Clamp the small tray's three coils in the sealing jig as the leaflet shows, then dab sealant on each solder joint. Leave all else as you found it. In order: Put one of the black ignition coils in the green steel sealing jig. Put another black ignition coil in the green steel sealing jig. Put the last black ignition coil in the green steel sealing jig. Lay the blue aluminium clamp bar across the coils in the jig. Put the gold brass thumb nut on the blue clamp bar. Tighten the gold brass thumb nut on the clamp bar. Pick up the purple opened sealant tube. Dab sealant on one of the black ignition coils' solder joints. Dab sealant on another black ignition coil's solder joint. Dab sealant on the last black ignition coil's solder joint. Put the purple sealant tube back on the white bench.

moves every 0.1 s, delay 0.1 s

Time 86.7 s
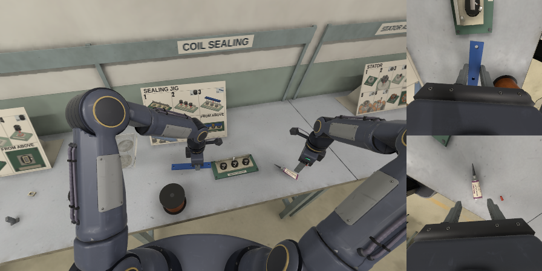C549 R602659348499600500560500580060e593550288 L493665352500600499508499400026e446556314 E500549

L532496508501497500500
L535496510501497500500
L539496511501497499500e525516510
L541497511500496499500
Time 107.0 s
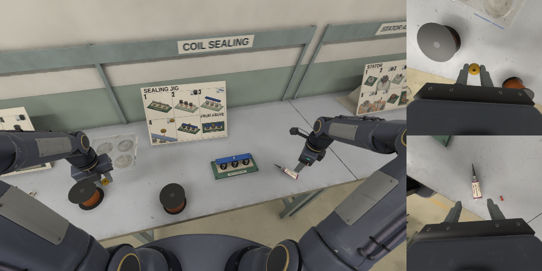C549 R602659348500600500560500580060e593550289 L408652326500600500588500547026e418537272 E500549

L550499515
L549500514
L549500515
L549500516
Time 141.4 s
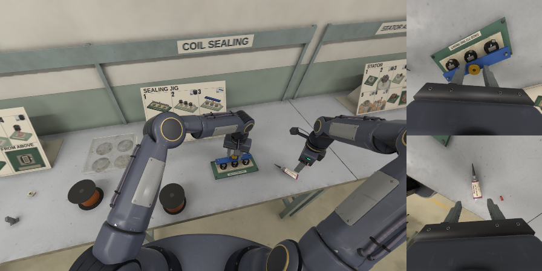C549 R602659348499600500560500580060e592550288 L535670365500600500403500524041e473582326 E500549

L500499500500469500500
L500499499501469500500
L499499499501469500500
L499499499500468499500
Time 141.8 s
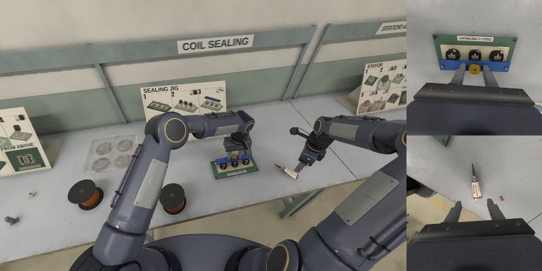C549 R602659348499600500560500580060e592550288 L535670365499600500403499478041e475581325 E500549

L499499499500468499500
L499499499500469500500
L499499498500469500500
L499499499500468500500
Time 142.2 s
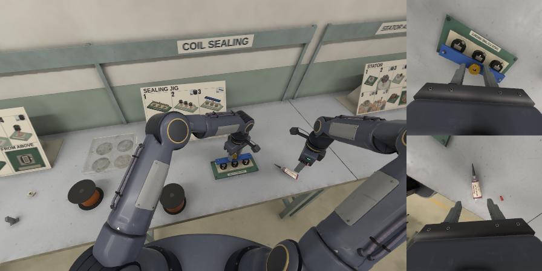C549 R602659348499600500560500580060e592550288 L535670365500600500423500437041e476579323 E500549

L498499499500469500500
L499499499500468500500
L499499499500469500500
L499499499500468500500
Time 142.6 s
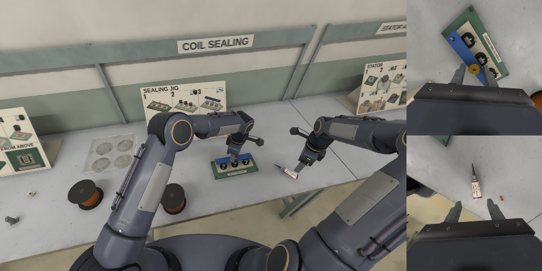C549 R602659348499600500560500580060e592550288 L535670365500600500454500411041e478577322 E500549

L499499499500469499500
L499499499500469499500
L499499499500468500500
L500499499500468500500
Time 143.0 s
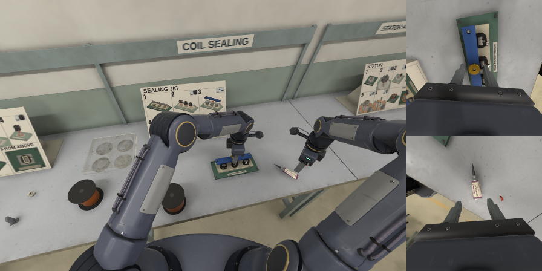C549 R602659348499600500560500580060e592550288 L535670365501600500505500400041e481575320 E500549

L500499499500469500500
L499499499500469500500
L498500499500469500500
L499500499500468500500
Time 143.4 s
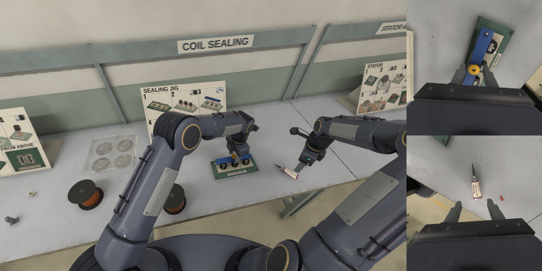C549 R602659348499600500560500580060e592550288 L535670366500600500549500413041e483574318 E500549

L499499499500468499500
L499499499500473499500
L499499499500484500500
hold
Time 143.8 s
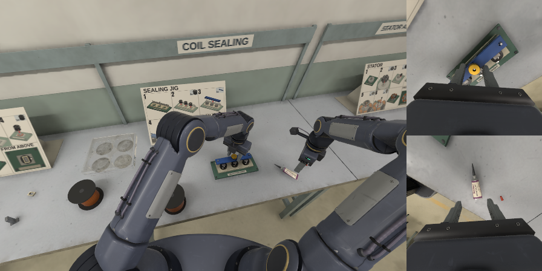C549 R601659348499600500560500580060e592550288 L535670366501600500582499443041e486573316 E500549

hold
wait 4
L499499499500500500496
hold
hold
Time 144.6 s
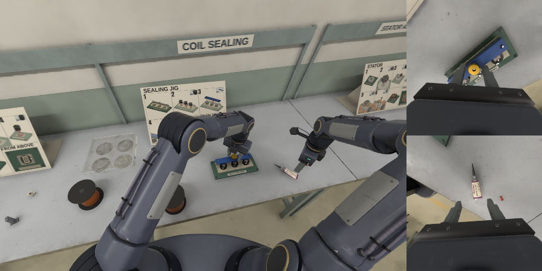C549 R602659348499600500560500580060e592550288 L535670366500600500585500447041e486573316 E500549

hold
L499499499500500500496
hold
L499499499500500500496
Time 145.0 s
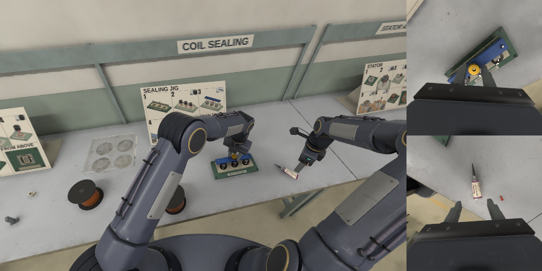C549 R602659348499600500560500580060e592550288 L535670366500600500585500447034e486573316 E500549

hold
L499499499500500499496
hold
L499499499500500500496
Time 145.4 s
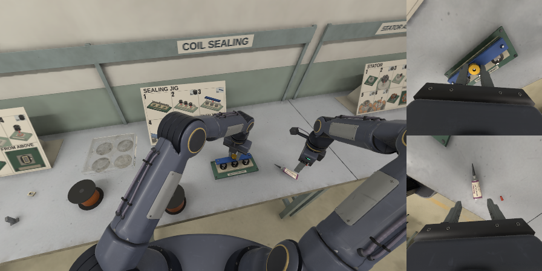C549 R602659348499600500560500580060e592550288 L535670366501600500585499447027e486573316 E500549

hold
L499499499500500500496
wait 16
L499499499500505500500
L499499499500520500500
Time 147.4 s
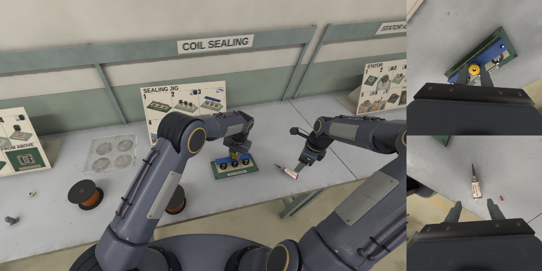C549 R602659348499600500560500580060e592550288 L535670366501600500585499447026e486573316 E500549

L499499499500534500500
L499499499500539500500
L499499499501540500500
L499499499501541500500
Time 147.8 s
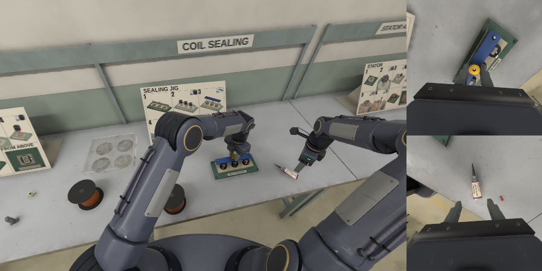C549 R602659348499600500560500580060e592550288 L535670366500600499556499417026e484574318 E500549

L499499499500541500500
L499499499500541500500
L499499499500540500500
L499499499500540500500
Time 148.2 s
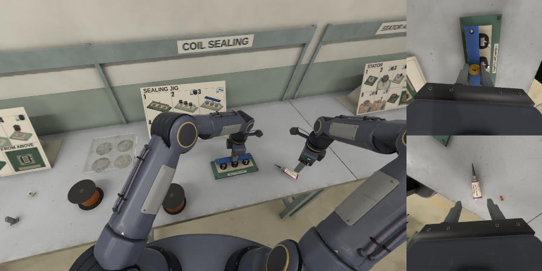C549 R602659348499600500560500580060e592550288 L535670365500600500499500400026e481576320 E500549

L500499499501541500500
L500499499500541500500
L500499499500541500500
L499499499500540499500
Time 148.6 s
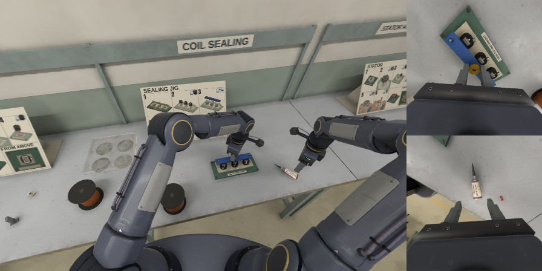C549 R602659348499600500560500580060e592550288 L535670365499600500443499418026e478578322 E500549

L499499499500541499500
L499499499501540500500
L499499499501541500500
L499499499500540500500
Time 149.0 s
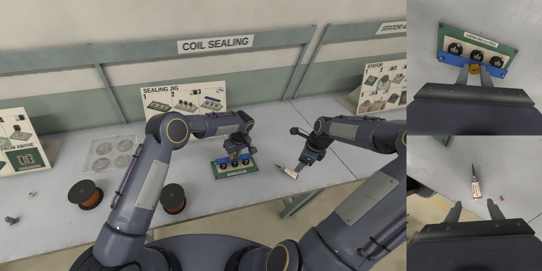C549 R602659348499600500560500580060e592550288 L535670365500600500407500464026e475580324 E500549

L499499499500541500500
L499499499500540500500
L499499499500541500500
L499499499500535500500
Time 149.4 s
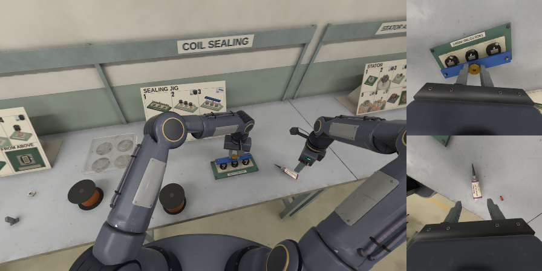C549 R602659348499600500560500580060e592550288 L535670365500600500403499523026e473582326 E500549

L499499499500521500500
hold
hold
L499499499500500500515
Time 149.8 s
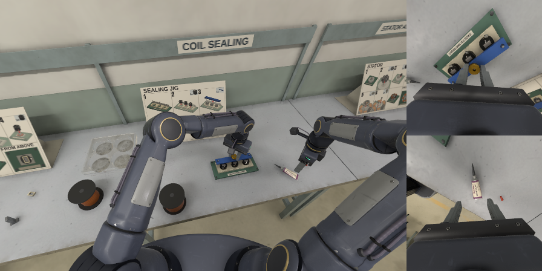C549 R602659348499600500560500580060e592550288 L535670365500600501415499553026e472583327 E500549

hold
hold
hold
hold
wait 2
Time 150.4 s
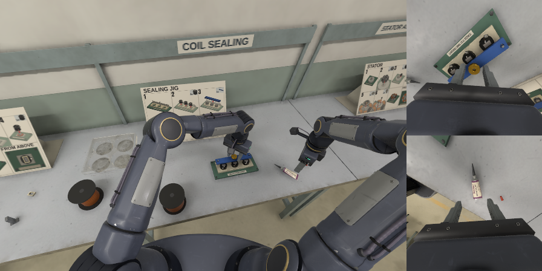C549 R602659348499600500560500580060e592550288 L535670365500600500416499554041e472583327 E500549

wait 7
L499499499500496500500
L499499499500485500500
L499499499500474500500
L499499499500469500500
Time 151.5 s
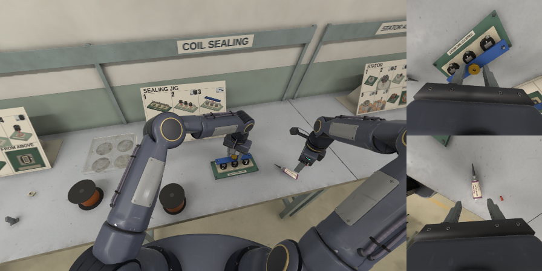C549 R602659348499600500560500580060e592550288 L535670365499600500411499545041e472583327 E500549

L499499499500468500500
L499499499500469500500
L499499499500469500500
L499499499501468500500
